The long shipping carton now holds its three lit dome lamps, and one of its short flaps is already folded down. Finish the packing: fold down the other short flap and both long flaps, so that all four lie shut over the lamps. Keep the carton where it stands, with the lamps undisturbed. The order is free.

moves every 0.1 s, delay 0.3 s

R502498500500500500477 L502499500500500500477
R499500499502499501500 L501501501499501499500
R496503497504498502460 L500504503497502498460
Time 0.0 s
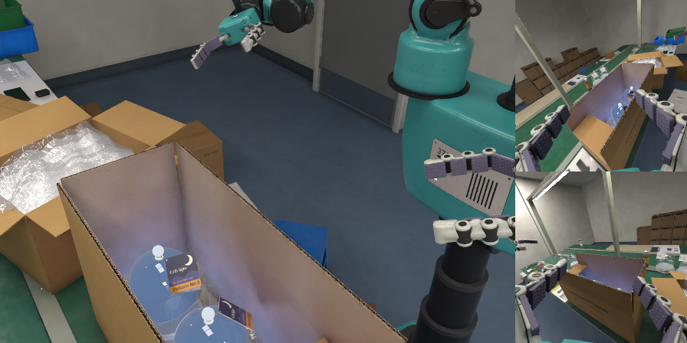C534 R481590493469515406415541534116e542501529 L550584363406528519522505598116e629486390

R489507495508497503463 L497508506494504496461
R483511492513496505463 L495513509491506493460
R477514490517495506500 L493517512489508491500
R473517489520494507465 L492520515487509489466
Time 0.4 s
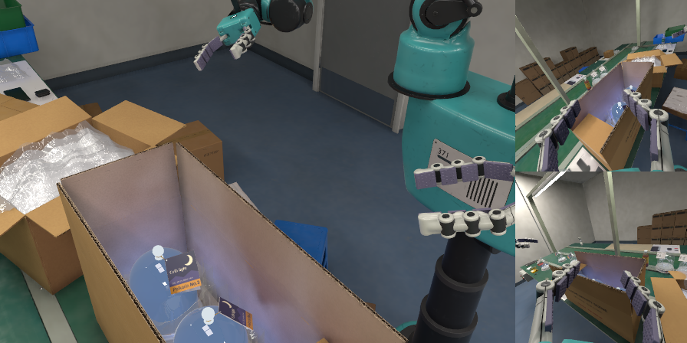C534 R480590492470517406414539534071e542501528 L550585363407530520523506597072e629486390

R471518488521494508500 L491522517486510489500
R469518487522493508465 L490522518485510488465
R468517487522493509500 L490522518485511488500
R468516486522493509500 L490522518485511488500
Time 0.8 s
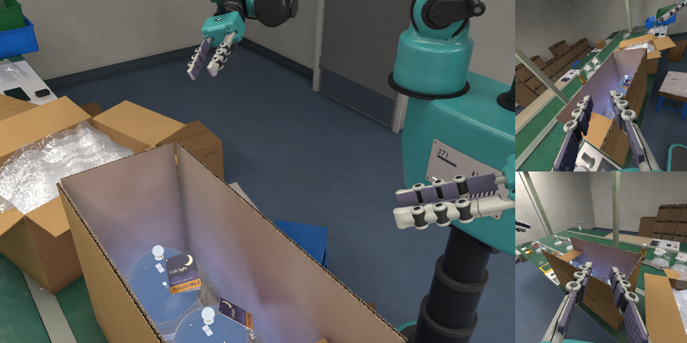C534 R473595489475532409410528534025e541500524 L547591367412541523532515593025e628485393

R468516486522494509500 L490522519485511488500
R468516486523494508500 L490522519485510488500
R468517486523494508500 L490522519485510488500
R468517486523494509500 L490521519485510488500
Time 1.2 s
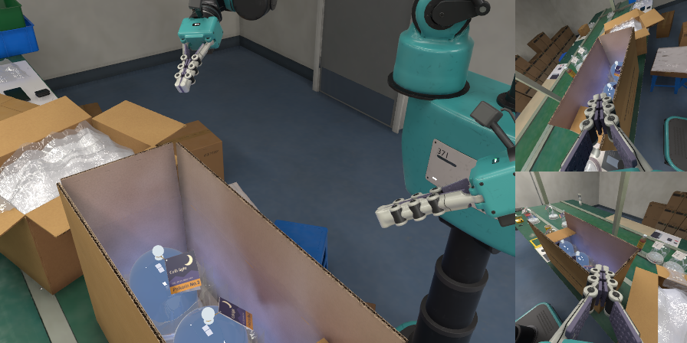C534 R462602485478551417406512531000e540499518 L543598373421556525546525585000e625485397

R468517486522493509500 L490522519485511488500
R468517485522493509500 L490522519485511488500
R469518485522493509500 L490523518485511488500
R469519485523493509500 L490523518485511489500
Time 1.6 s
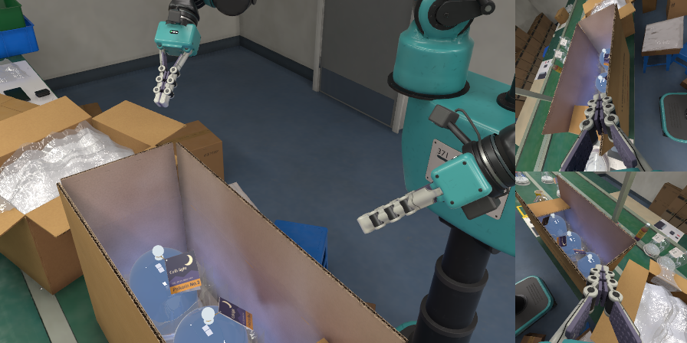C534 R451608481479569430403496525000e538499511 L540606380433570523559532574000e622484401

R470520485523494509500 L490524517485511489500
R471521485522494509500 L491525517485510488500
R472523485522493509500 L491526515485510488500
R473525485522493509500 L491526514485510488500
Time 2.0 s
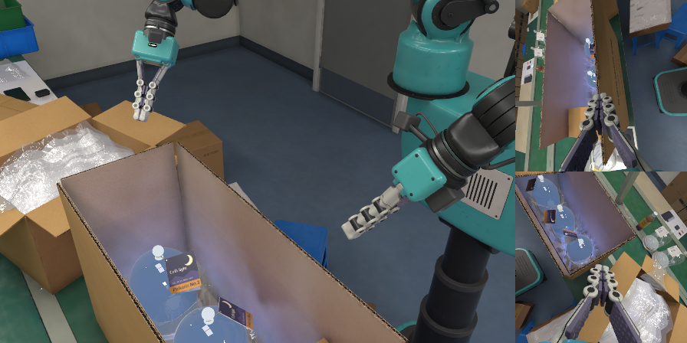C534 R440614477478582447403483514000e535501504 L536614386445582518571535561000e617485404

R476527486523493509500 L491527512485511488500
R478529486523493509500 L492528511485511488500
R484529488521494508500 L494528508486510489500
R489528489519495507500 L496525506487509490500
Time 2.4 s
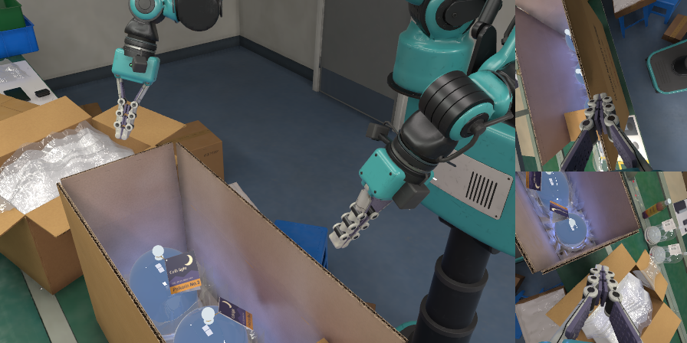C534 R430623472473590466404472501000e531505497 L532623391458590508582534546000e609487407

R494524492516496506500 L497521503489507492500
R498519495512496505500 L499516502492506493500
R501512497508497504500 L500510501495504495500
hold
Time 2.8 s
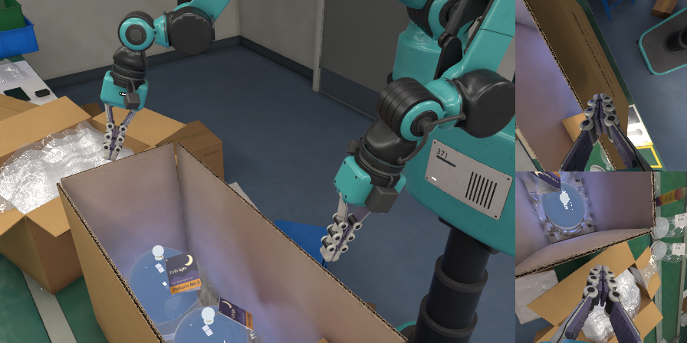C534 R424633468468594486407466487000e526511489 L530632393469595498590530531000e598492410

L501501500499501499500
R502499499501500500500
hold
hold
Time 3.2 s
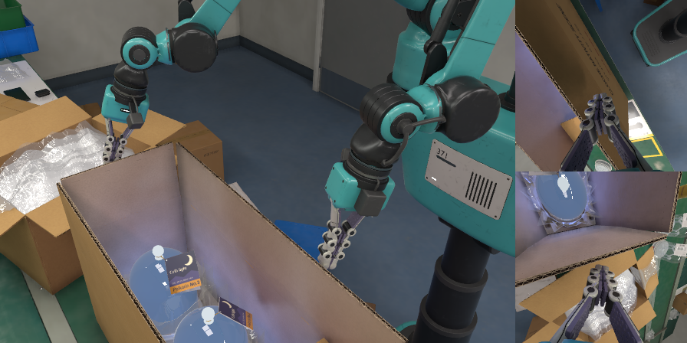C534 R424637468464593493409464481000e524514486 L529636394474596493593527525000e594496411

R501498500
hold
R502497501 L503498500
R503496500 L503497500
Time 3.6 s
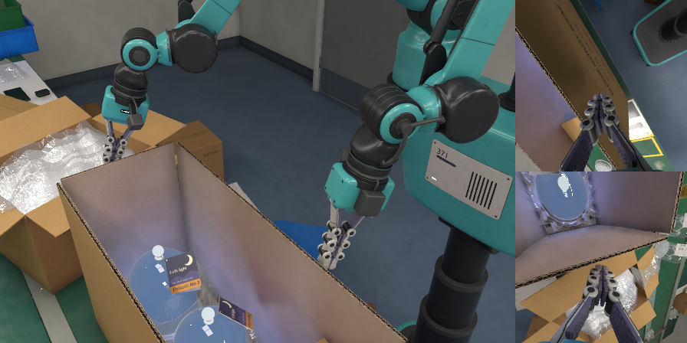C534 R424637467465593494409464481000e524514485 L529636394474596493593527525000e593496411

R503496500
hold
hold
hold
R508497491500499500500
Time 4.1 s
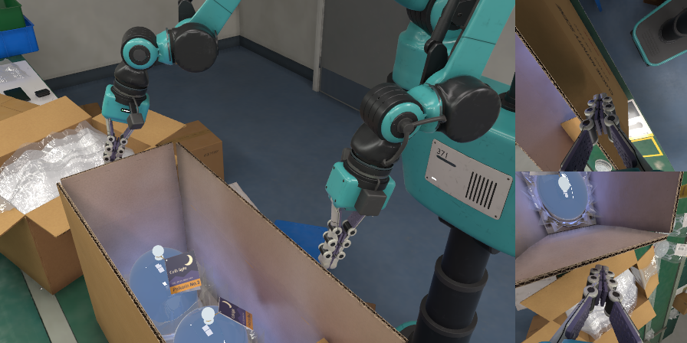C534 R424637467465593494409464481000e524514485 L529636394474596493593527525000e594496411

R515496481500498500500
R525496468500496499500
R531497460499494499500
R535503454499493499500
R536510453499492499500
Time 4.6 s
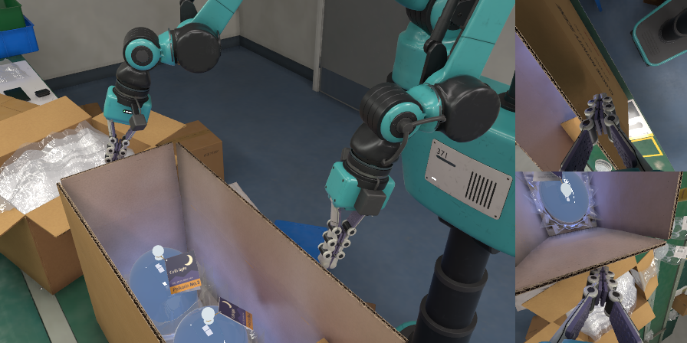C534 R426637464465593493409464480000e525513484 L529636394474596493593527525000e594496411

R534520456500493499500
R530528462500493499500
R524532470500494499500
R518533477
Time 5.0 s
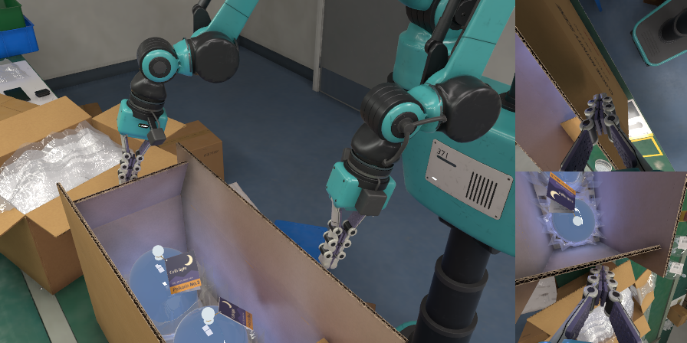C534 R437638450466594490410465473000e528511479 L529636394474596493593527525000e594496411

R513530485499497500500
R509525490
R506520494
R504514496500499499500
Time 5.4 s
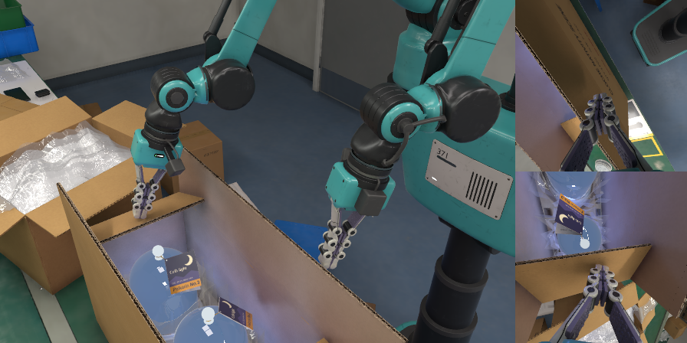C534 R444649440468594488412465468000e526516472 L529636394474596493593527525000e594496411

R503510498
R502507499
R502505499
R502504499
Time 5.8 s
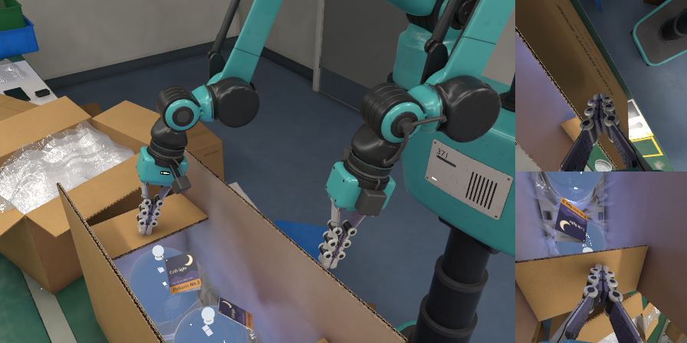C534 R445656438468594487412465467000e523522469 L529636394474596493593527525000e594496411

hold
hold
hold
R501491499
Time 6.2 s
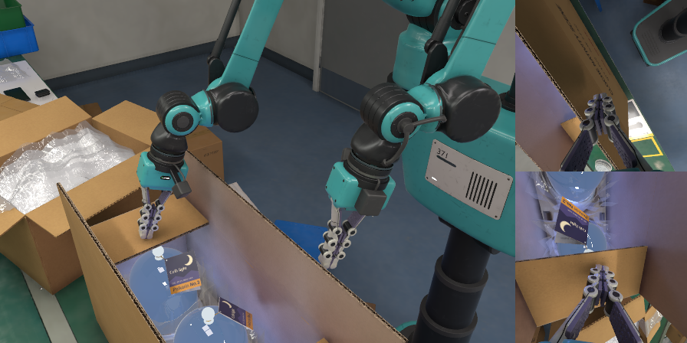C534 R445658438468594487412466466000e522524469 L529636394474596493593527525000e594496411

R500481498
R497467496
R495456494500499501500
R491447490
R487442486
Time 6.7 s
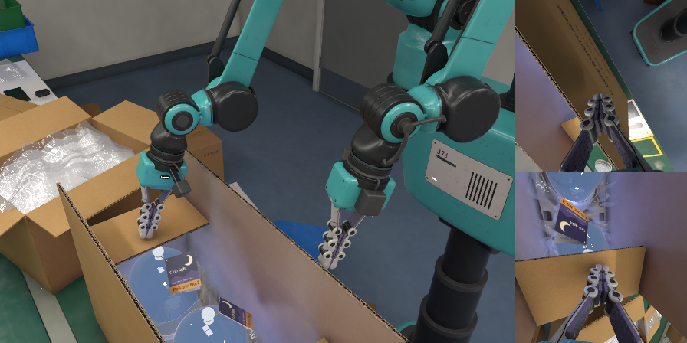C534 R445657437468594487412466466000e523523469 L529636394474596493593527525000e594496411

R481441481499498501500
R476443476499498502500
R471448470499497502500
R467454465499497502500
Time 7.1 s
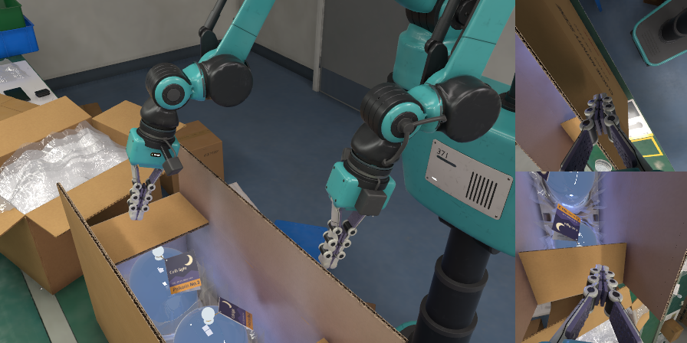C534 R443644435468594487413466466000e529514471 L529636394474596493593527525000e594496411

R462465460499497503500
R459477456499497503500
R459495455499497503500
R461512457499497503500
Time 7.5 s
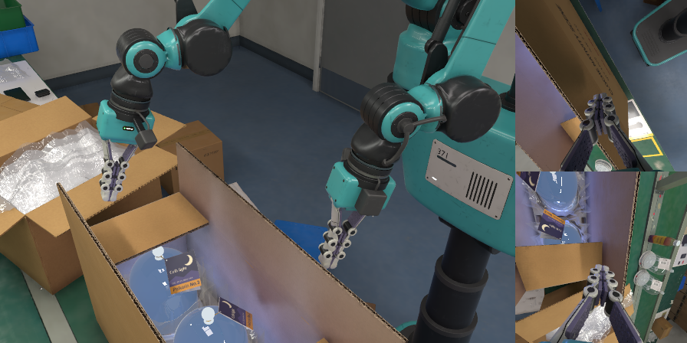C534 R433625427468594486414465463000e532509470 L529636394474596493593527525000e594496411

R470526466
R481534476499498502500
R491533488
R498528495
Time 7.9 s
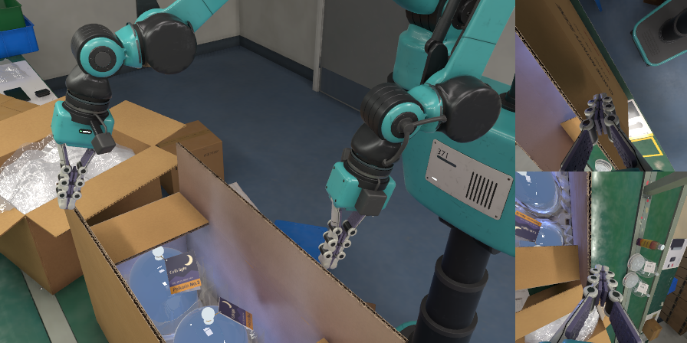C534 R420622413467593484416463461000e527519465 L529636394474596493593527525000e594496411

R501517499
hold
hold
hold
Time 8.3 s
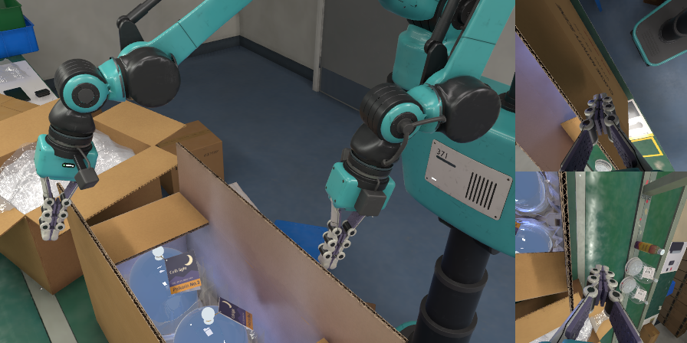C534 R414632407466592483417462460000e522530461 L529636394474596493593527525000e594495411

hold
hold
R510499506 L494499494499499502500
R520500514 L486500488499499503500
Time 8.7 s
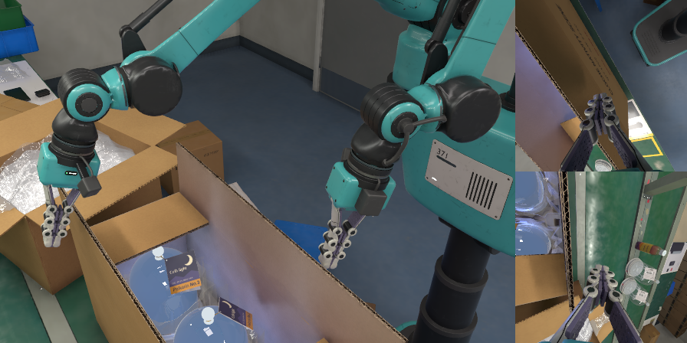C534 R414635407465592483417461460000e522532461 L529636394474596493593527525000e594495411

R533501523500501499500 L474500479499498504500
R541503529 L466502473499498503500
R547506533501502498500 L461507469499497503500
R549511535 L459513468499497502500
R546519533502502497500 L462521471499497502500
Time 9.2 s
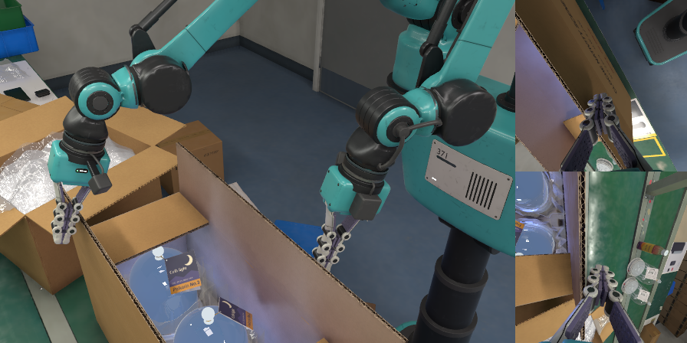C534 R419636410465592483417461460000e523527462 L525636391472596492592529526000e592497410

R541526530 L466527475
R533531524 L474531480499498502500
R526532518501501498500 L481531485
R518529512 L488528490
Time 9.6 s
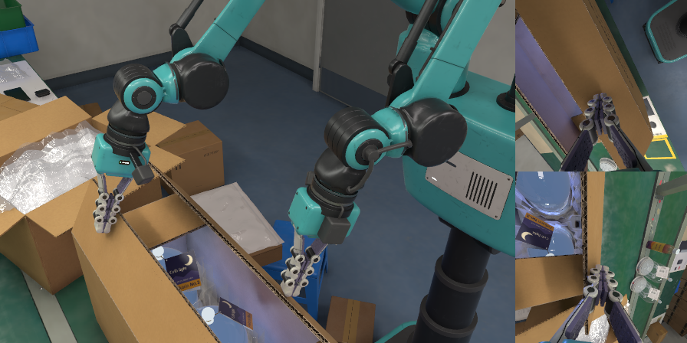C534 R434639421466593484416462461000e528518466 L512640381470595491591531529000e586503405

R513524508 L493523493
R509519505 L496518496
R506514503 L498513497
R504511501 L500510499
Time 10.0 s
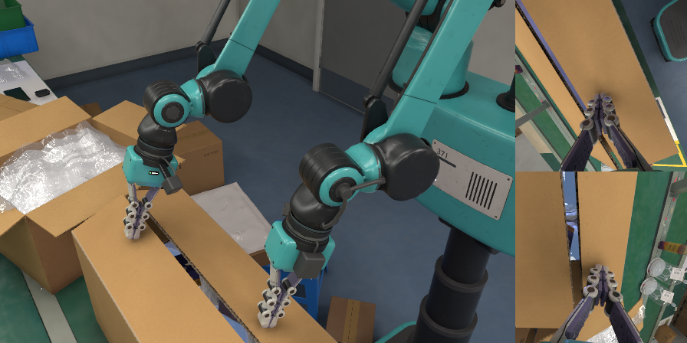C534 R443650427468593485415464462000e526520466 L504650376469594490590533530000e578514401

R502508501 L500507499
R502505500 L501505500
R502504500 L501504500
hold
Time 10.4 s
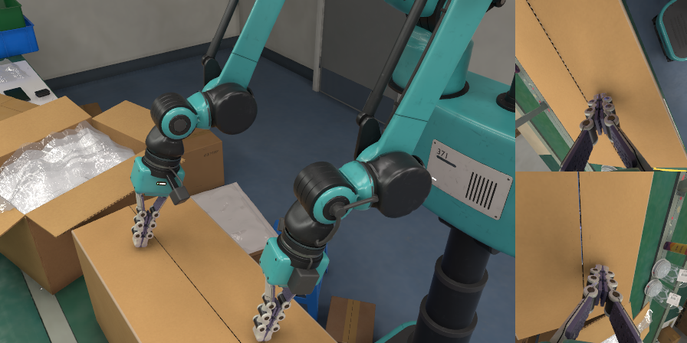C534 R445656428468594485415465462000e524523465 L503656375469594489589533530000e575519400

hold
hold
R503494501 L502495500
R504485502500500499539 L503485500500499499539
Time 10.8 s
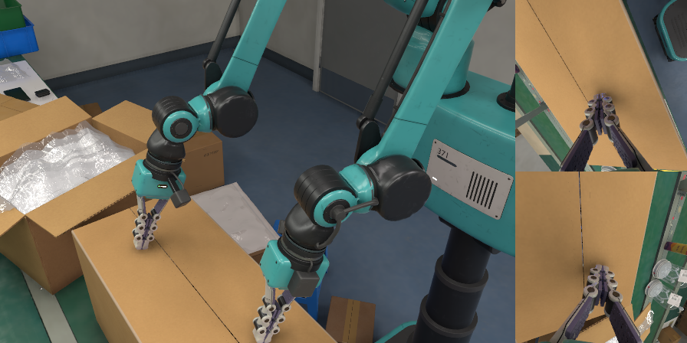C534 R445657428468593485415464462000e524524465 L503657375468594489589534530000e574520400

R507470503 L507471502
R511457505500500499540 L512457504500500500540
R518447508500500500540 L519448507500500500540
R524443511501500500540 L525443509500500500540
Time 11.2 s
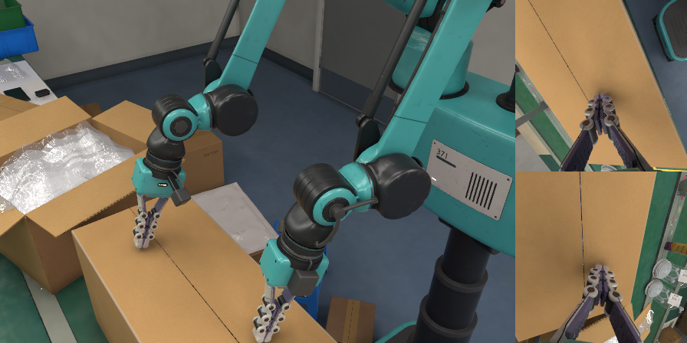C534 R445655429468594485414465462000e524523465 L503655374469594489589533530000e575519400

R530443513501500499540 L530443511500500499540
R533445515501500499540 L534446512500500499540
R534452516500500499540 L535453512501500499540
R533460515500500499540 L535460512501500499531
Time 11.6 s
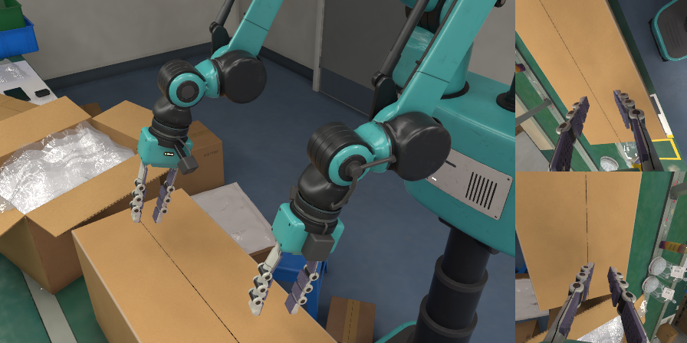C534 R451639431469594485414466462042e532511469 L509639377469595489590532530053e584506403

R528470513500500499535 L530470510
R522478510 L523478508
R514487506 L514487505
hold
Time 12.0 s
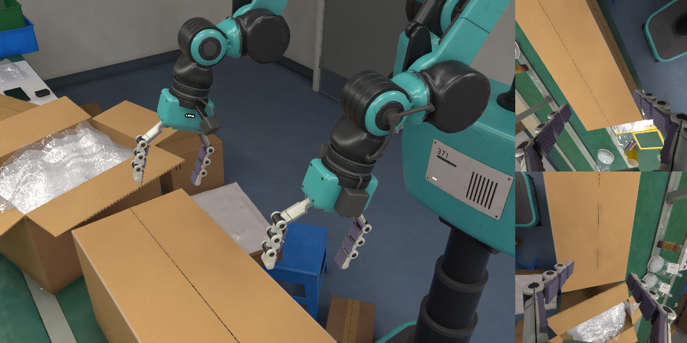C534 R461624436470594486414467462101e544497475 L519624380471595490590531531116e598493408

hold
hold
hold
hold
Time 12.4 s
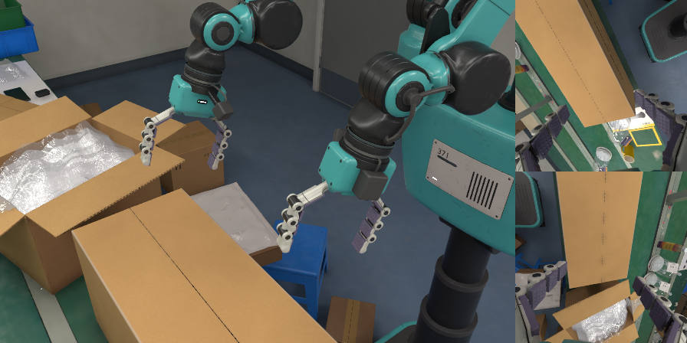C534 R465620438471594486414467462116e550492477 L524620382471595490590531531116e605489411

hold
hold
L502498500
hold
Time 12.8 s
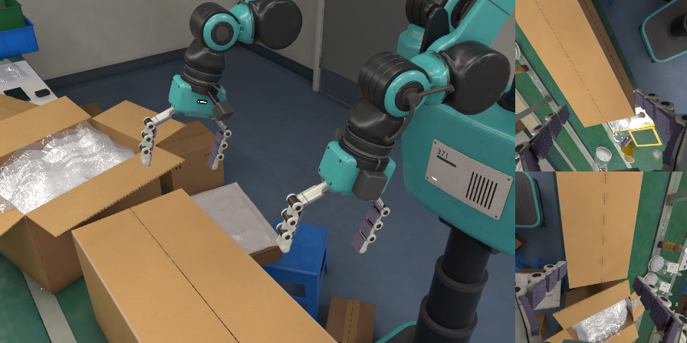C534 R465620438471595486414467462116e550492477 L524620382471595490590531531116e605488411

hold
hold
hold
hold
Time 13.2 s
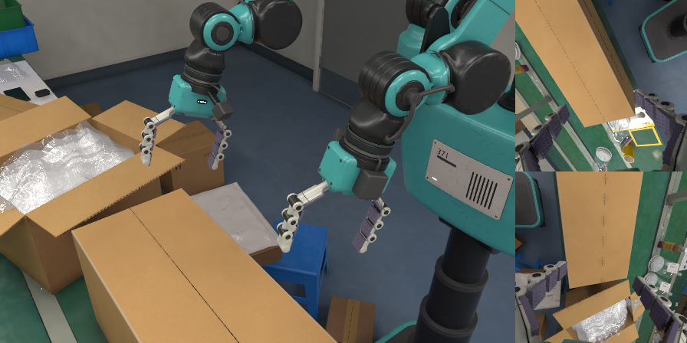C534 R465620438471595486414467462116e550492477 L524620382471595490590531531116e605488411

hold
hold
hold
hold
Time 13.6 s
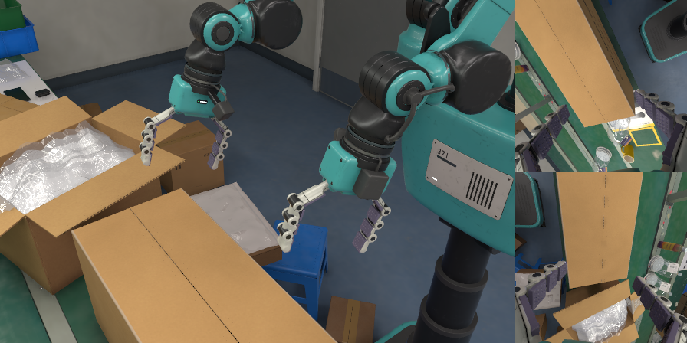C534 R465620438471595486414467462116e550492477 L524620382471595490590531531116e605488411

done
